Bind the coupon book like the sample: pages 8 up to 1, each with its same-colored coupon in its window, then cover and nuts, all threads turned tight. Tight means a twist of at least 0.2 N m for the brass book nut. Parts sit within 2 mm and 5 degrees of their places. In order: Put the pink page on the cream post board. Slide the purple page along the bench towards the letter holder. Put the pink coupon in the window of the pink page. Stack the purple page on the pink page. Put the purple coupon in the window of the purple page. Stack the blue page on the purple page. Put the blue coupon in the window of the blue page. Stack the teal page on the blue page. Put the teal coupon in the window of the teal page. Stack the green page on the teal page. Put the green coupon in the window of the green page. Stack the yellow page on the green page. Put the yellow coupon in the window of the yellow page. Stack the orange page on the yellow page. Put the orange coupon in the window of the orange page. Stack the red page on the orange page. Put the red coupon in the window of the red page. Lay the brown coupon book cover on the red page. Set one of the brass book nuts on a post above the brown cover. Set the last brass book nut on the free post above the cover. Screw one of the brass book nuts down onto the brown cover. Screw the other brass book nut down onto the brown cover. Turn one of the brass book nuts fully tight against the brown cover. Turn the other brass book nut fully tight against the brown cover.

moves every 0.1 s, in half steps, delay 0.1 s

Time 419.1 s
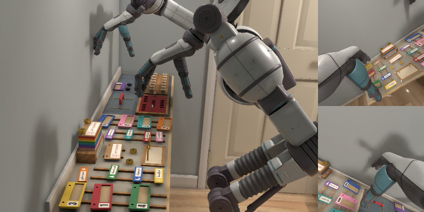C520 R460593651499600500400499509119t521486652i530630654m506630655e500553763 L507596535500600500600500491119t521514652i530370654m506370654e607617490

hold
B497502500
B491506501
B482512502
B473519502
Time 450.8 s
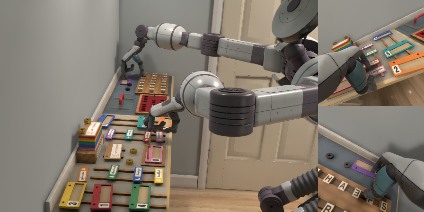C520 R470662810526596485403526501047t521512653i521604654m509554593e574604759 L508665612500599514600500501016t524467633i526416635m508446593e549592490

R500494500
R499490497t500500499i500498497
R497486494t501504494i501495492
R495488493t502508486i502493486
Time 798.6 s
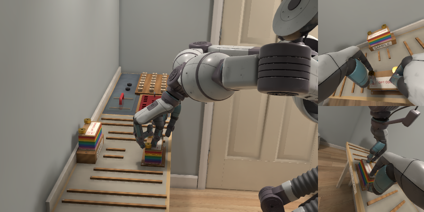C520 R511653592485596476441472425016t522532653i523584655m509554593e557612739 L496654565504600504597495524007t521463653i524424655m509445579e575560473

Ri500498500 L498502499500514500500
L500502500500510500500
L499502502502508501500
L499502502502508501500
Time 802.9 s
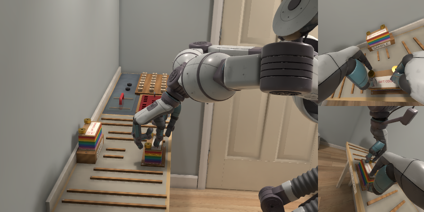C520 R512653592485596476441472425016t522532653i523584655m509554593e557612739 L496654565504600506594494532021t521472653i523416655m509446590e573558475

L498502499497468501500
L498504499497478501500t501497500e480500518
hold
L498504499498496499500
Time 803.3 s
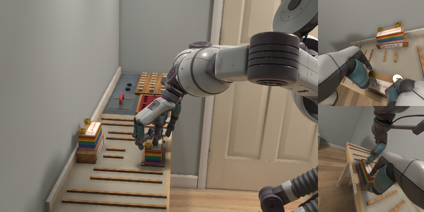C520 R512653592485596476441472425016t522532653i523584655m509554593e557612739 L496654565502600506583495556020t521471654i523416655m509446593e568556481

Lt502497499
Ri500498500 Lt502497499
hold
hold
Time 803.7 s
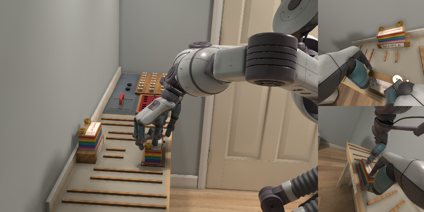C520 R512653592485596476441472425016t522532653i523584655m509554593e557612739 L496654565502600506582495557017t522469653i523416655m509446593e567556481

hold
L497502501i500502500
Lt500496500i501505500
hold
Li501505500
Lt499496500i500505500
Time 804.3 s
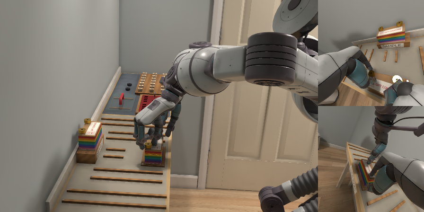C520 R512653592485596476441472425016t522532653i523584655m509554593e557612739 L496654565502600506582495557013t522466653i523420655m509446593e567556482

Lt499496500i500505500
Lt500496500i499500500
Lt500495499i501506499
Lt501485496i502516495m500500497
Lt502476492i504526490m500501496
Lt503473491i505528489
L497504501500502500500t503472491i505528489m500500496
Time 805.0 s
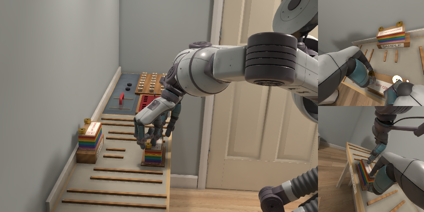C520 R512653592485596476441472425016t522532653i523584655m509554593e557612739 L496654565502600506582495557008t521463653i524424655m509447590e567556482

L497504501500512500500m500500496
L497504501500522500500m500500496
L498504499500528500500m500500496
L498504499500528500500
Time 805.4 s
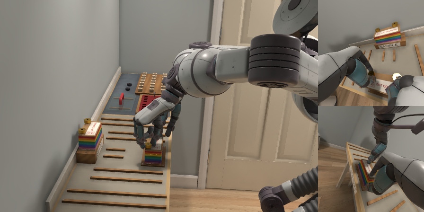C520 R512653592485596476441472425016t522532653i523584655m509554593e557612739 L496654565503600506588495548007t522463653i524425655m509447585e569556480

L497504501500528500500m500500496
Ri500498500 L499504502500528500500
L499504502500522500500m500499497
L497504501502514501500
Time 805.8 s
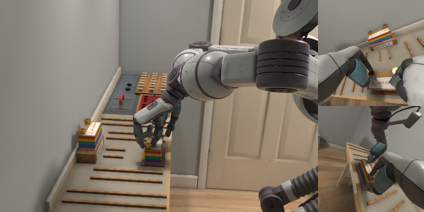C520 R512653592485596476441472425016t522532653i523584655m509554593e557612739 L496654565504600504596495528007t523463653i524425655m509446581e573558475

L497504501502510501500
L499504502500510500500m500498498
L499504502500510500500
L497504501500510500500
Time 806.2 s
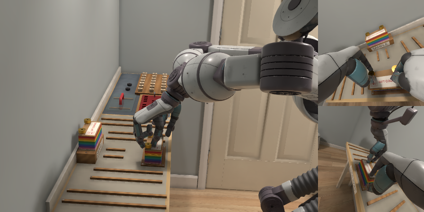C520 R512653592485596476441472425016t522532653i523584655m509554593e557612739 L496654565504600505597495523008t523463653i524425655m509444579e575559474

L498504499500510500500
L499504502500510500500
Ri500498499 L499504502500510500500
L497504501500510500500
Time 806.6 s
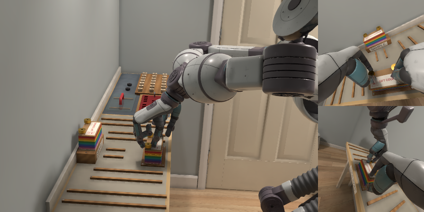C520 R512653592485596476441472425016t522532653i523584655m509554593e557612739 L496654565505600504599495516008t523463653i524425655m509444578e576559472

L497504501500510500500
L499504502500510500500t500473490
L499504502500510500500
L497504501500510500500
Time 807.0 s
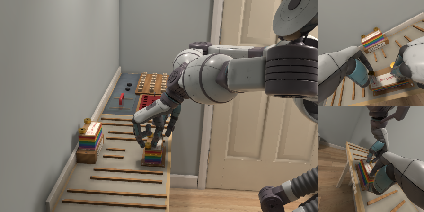C520 R512653592485596476441472425016t522532653i523584654m509554593e557612739 L496654565505600504599495509008t523463653i524425655m509444578e577560471

L497504501500510500500
L500504500500510500500
L500504500500510500500
L497504501500510500500
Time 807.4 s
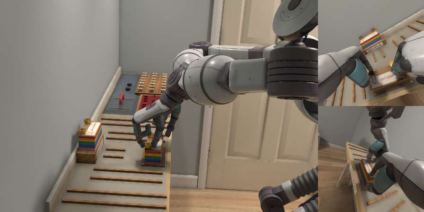C520 R511653592485596476441472425016t522532653i523584654m509554593e557612739 L496654565505600503600495501008t523463653i524425655m509444578e578561470

hold
hold
L499502502500514500500
Ri500497500 L499502502500526500500
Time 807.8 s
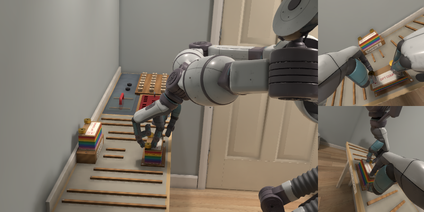C520 R512653592485596476441472425016t522532653i523584654m509554593e557612739 L495654565505600503600495497008t523463653i524425655m509444578e579561470

L498502499501528498500
L498502499501528498500e513514486
L497502501500528500500
L497502501500528500500
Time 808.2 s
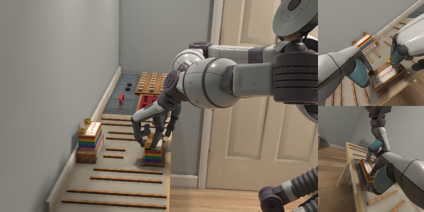C520 R512653592485596475441472425016t522532653i523584655m509554593e557612739 L495654565506600502597495477008t523463653i524425655m509444578e581563467

L499502502500528500500
L499502502501528498500
L498502499501528498500
L498502499500526500500
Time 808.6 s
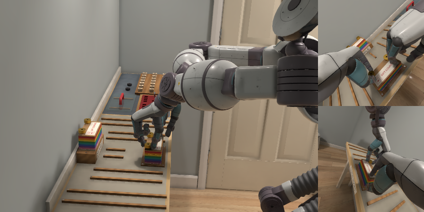C520 R511653592485596476441472425016t522532653i523584655m509554593e557612739 L495654565506600501590495457008t523463653i524425655m509444578e583564466

L497502501500516500500
Lt499473490
hold
hold
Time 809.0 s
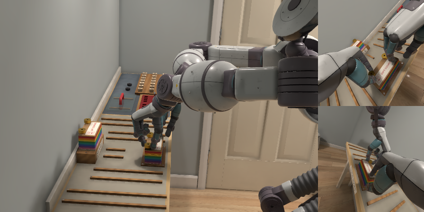C520 R512653592485596476441472425016t522532653i523584655m509554593e557612739 L495654565506600500586495448009t523463653i524425655m509444578e583564465

Lt499486496i502514496
L498502499t501500500i500500501
Li500499500
Lt500501500
Li500500499
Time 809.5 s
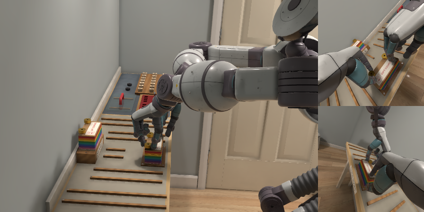C520 R512653592485596476441472425016t522532653i523584655m509554593e557612739 L495654565506600500586495448012t523465653i524423655m509444578e583564465

L500502500500498500500t500499500i500501500
L500502500500488500500t500502500i500498500
L498502499500472500500t499505500i499493500m500502503
L498504499500454500500i499492499m500500505e491492508
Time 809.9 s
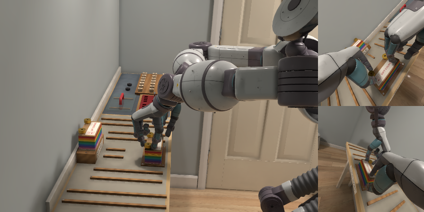C520 R511653592485596476441472425016t522532653i523584655m509554593e557612739 L495654565506600501590495457014t522467653i523421655m509444579e583563466

L498502499500440500500t499505500i499494500m500500507
L500502500500430500500i500499500m500500507
L500502500499426502500m499500507
L498502499499426502500t500499500e457480542
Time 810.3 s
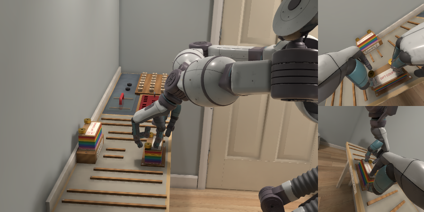C520 R511653592485596476441472425016t522532653i523584655m509554593e557612739 L496654565506600504600494498021t521471653i523415655m509445586e580561469

L499502497497426501500
L501502498498438499500t500497500m500500502
L499502502497452501500m500500502
L500502500497468501500
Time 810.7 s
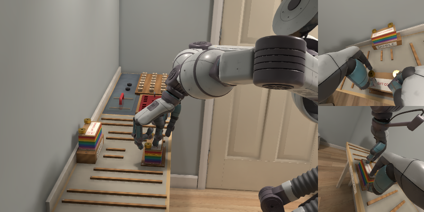C520 R511653592485596476441472425016t522532653i523584655m509554593e557612739 L496654565503600507589494546019t521470653i523416655m508445590e571557477

L500502500498480499500t501498500m500500502
L498502499498490499500m500501502
hold
hold
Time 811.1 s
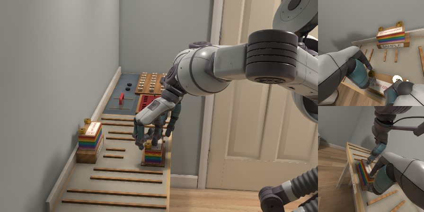C520 R511653592485596476441472425016t522532653i523584655m509554593e557612739 L496654565502600506582495557017t521468653i523416655m508445592e568554482

L498502499500500500500
Ri500498500 Lt501499501
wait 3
L498504499
Lt500496499i500501500
Lt500492499i500505500
Lt500493499
Lt500497500i500505500
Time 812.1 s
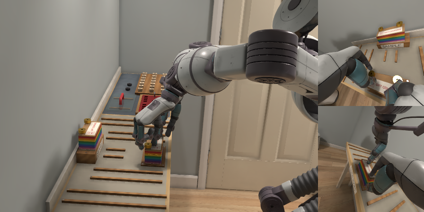C520 R512653592485596476441472425016t522532653i523584655m509554593e557612739 L496654565502600506582495557013t521465654i523419655m508446593e568554482

L498504499t500500499i501505500
Ri501498499 Lt500494499i500504499
Lt501483496i502514496m500500497
L498504499498500499500t503473492i504523492m500501496
Lt503470490i505525490
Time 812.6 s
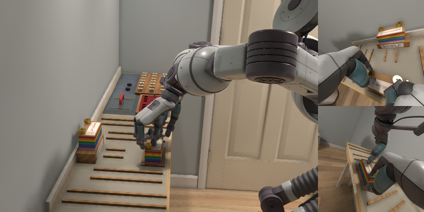C520 R511653592485596476441472425017t522532653i523584654m509554593e557612739 L496654565503600506582494557009t522463653i524423655m508446591e568554482

Ri500498500 L498504499t503470490i505526490m500500496
Lm500500496
L498504499500502500500m500500496
Ri500497500 L498504499500512500500m500500496
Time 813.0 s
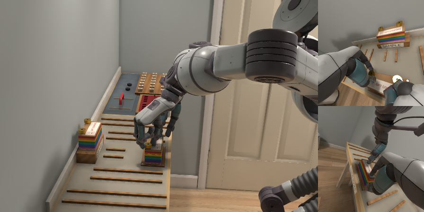C520 R512653592485596476441472425017t522532653i523584655m509554593e557612739 L496654565503600506582494557008t522463653i526423655m508446586e567554482

L498502499499522502500e516514477
L499502497499528502500m501500496
L498504496502528501500
L497504498502528501500m500500497
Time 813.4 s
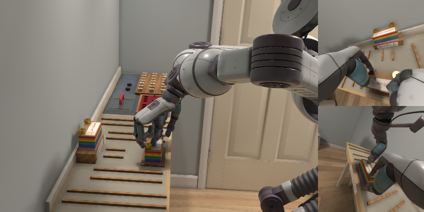C520 R512653592485596475441472425016t522532653i523584655m509554593e557612739 L496654565503600505591495541007t523462653i526424655m509446582e571557478

L497502498500528500500
L497504498500528500500m500499498
L497504498500528500500
L499504497500522500500
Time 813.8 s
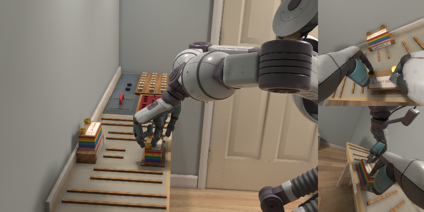C520 R512653592485596475441472425017t522532653i523584655m509554593e557612739 L496654565504600505597495524007t524462653i526424654m509445579e574558474

L498504499500514500500
Ri500496500 L497504498501510498500
L497504498501510498500
L498502499500510500500
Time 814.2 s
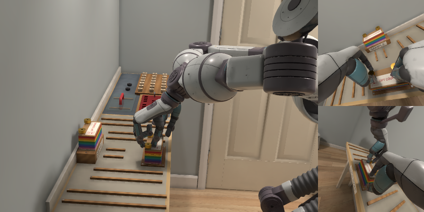C520 R512653592485596475441472425016t522532653i523584655m509554593e557612739 L496654565505600504599494514007t524462653i526424654m509445579e576559472

L498502499500512500500
L498504499500518500500
L498504499500522500500
L498502499500516500500
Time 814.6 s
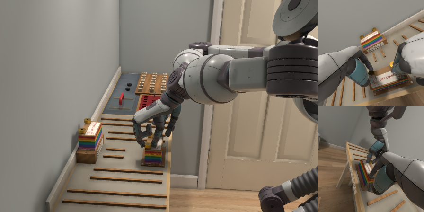C520 R512653592485596475441471425016t522532653i523584655m509554593e557612739 L496654565505600503600495503007t524462653i526424654m509445579e578560471

Ri500497499
hold
hold
L498504499501514498500
